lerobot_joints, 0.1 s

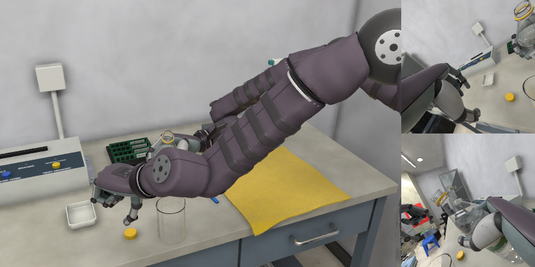R joints 15 59 8 70 90 47 -77, 761 -44 137, 12 93 -36, 95 0 33, 6, tips 15 21 142, 20 47 137, 4 38 134, -12 44 134, -28 60 121. L joints -41 49 -47 107 -32 -26 34, 749 147 158, 36 -5 -93, -90 24 -37, 33, tips 15 -7 140, 15 -77 140, 7 -35 79, -9 -32 70, -22 -32 62. Torso joints 533. Camera 330 684 682, 34 -82 -46, -92 -39 0
{"right_j1.pos": 14.6, "right_j2.pos": 58.8, "right_j3.pos": 7.8, "right_j4.pos": 69.7, "right_j5.pos": 89.6, "right_j6.pos": 47.0, "right_j7.pos": -76.7, "right_grip.pos": 5, "right_thumb_x.pos": 14.8, "right_thumb_y.pos": 21.0, "right_thumb_z.pos": 141.5, "right_index_x.pos": 19.7, "right_index_y.pos": 46.9, "right_index_z.pos": 137.0, "right_middle_x.pos": 4.5, "right_middle_y.pos": 37.5, "right_middle_z.pos": 134.1, "right_ring_x.pos": -12.1, "right_ring_y.pos": 44.5, "right_ring_z.pos": 134.1, "right_little_x.pos": -27.7, "right_little_y.pos": 60.2, "right_little_z.pos": 120.6, "left_j1.pos": -41.2, "left_j2.pos": 48.6, "left_j3.pos": -47.4, "left_j4.pos": 106.7, "left_j5.pos": -31.9, "left_j6.pos": -26.4, "left_j7.pos": 34.5, "left_grip.pos": 29, "left_thumb_x.pos": 14.7, "left_thumb_y.pos": -7.4, "left_thumb_z.pos": 139.5, "left_index_x.pos": 15.1, "left_index_y.pos": -76.6, "left_index_z.pos": 140.4, "left_middle_x.pos": 6.6, "left_middle_y.pos": -34.9, "left_middle_z.pos": 79.5, "left_ring_x.pos": -9.1, "left_ring_y.pos": -31.9, "left_ring_z.pos": 70.2, "left_little_x.pos": -22.1, "left_little_y.pos": -31.8, "left_little_z.pos": 62.4, "t1.pos": 532.9}

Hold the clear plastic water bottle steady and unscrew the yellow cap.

{"right_j1.pos": 13.0, "right_j2.pos": 58.2, "right_j3.pos": 6.3, "right_j4.pos": 69.8, "right_j5.pos": 89.9, "right_j6.pos": 44.4, "right_j7.pos": -86.7, "right_grip.pos": 0, "right_thumb_x.pos": 15.7, "right_thumb_y.pos": 34.1, "right_thumb_z.pos": 140.5, "right_index_x.pos": 19.1, "right_index_y.pos": 36.3, "right_index_z.pos": 132.8, "right_middle_x.pos": 4.5, "right_middle_y.pos": 37.5, "right_middle_z.pos": 135.0, "right_ring_x.pos": -12.0, "right_ring_y.pos": 43.1, "right_ring_z.pos": 133.5, "right_little_x.pos": -26.9, "right_little_y.pos": 59.0, "right_little_z.pos": 120.1, "left_j1.pos": -40.9, "left_j2.pos": 43.6, "left_j3.pos": -51.4, "left_j4.pos": 113.7, "left_j5.pos": -30.0, "left_j6.pos": -38.5, "left_j7.pos": 30.1, "left_grip.pos": 29, "left_thumb_x.pos": 14.7, "left_thumb_y.pos": -7.3, "left_thumb_z.pos": 139.5, "left_index_x.pos": 15.1, "left_index_y.pos": -76.6, "left_index_z.pos": 140.3, "left_middle_x.pos": 6.6, "left_middle_y.pos": -35.2, "left_middle_z.pos": 79.4, "left_ring_x.pos": -9.1, "left_ring_y.pos": -31.9, "left_ring_z.pos": 70.3, "left_little_x.pos": -22.2, "left_little_y.pos": -31.9, "left_little_z.pos": 62.4, "t1.pos": 532.6}
